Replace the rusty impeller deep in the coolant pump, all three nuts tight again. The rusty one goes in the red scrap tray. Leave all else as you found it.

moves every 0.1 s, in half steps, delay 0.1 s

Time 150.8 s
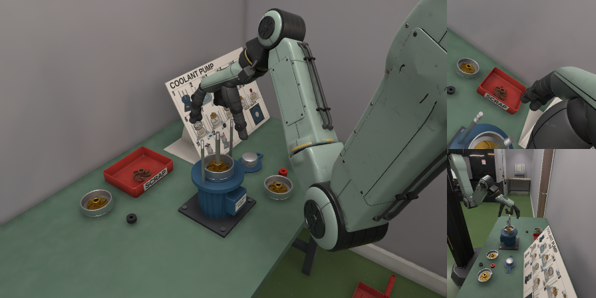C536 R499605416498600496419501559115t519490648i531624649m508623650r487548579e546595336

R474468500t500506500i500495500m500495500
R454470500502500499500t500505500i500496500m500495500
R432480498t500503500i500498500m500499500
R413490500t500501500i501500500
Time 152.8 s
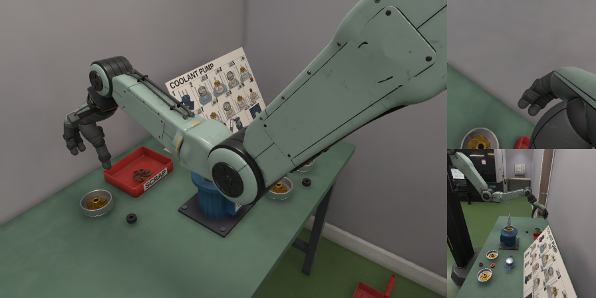C536 R417633416501600499419501558095t520499649i531613650m508614650r487548580e509581347

R487582500
R493570501
R498554501
R500540500503500500500
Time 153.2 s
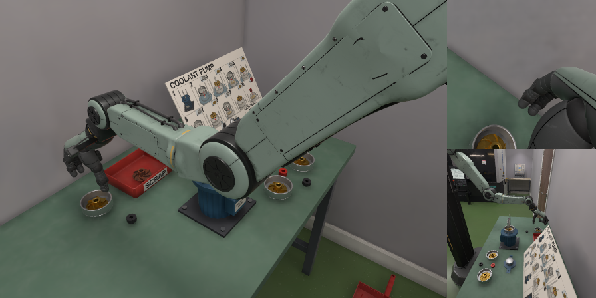C536 R414648416500600499419501558095t520499649i531613650m508614650r487548580e507579348

R501522502
R501508502
hold
hold
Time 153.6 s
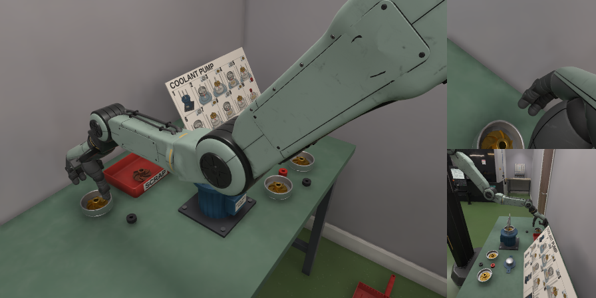C536 R413654416500600500419500558095t520499649i531613650m508614650r487548580e506579349

R502514499
R503532498
R502544499
R500548500
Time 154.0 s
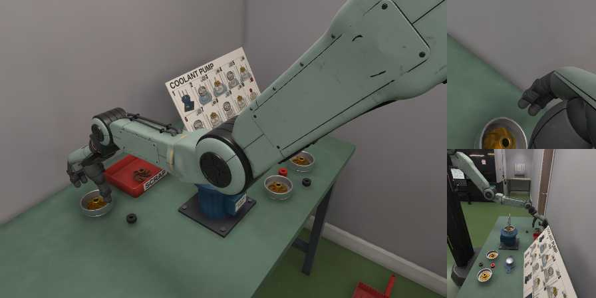C536 R414657415500600500419500558095t520499649i531613650m508614650r487548580e505578349

R500542500
R502532499
R500516500
hold
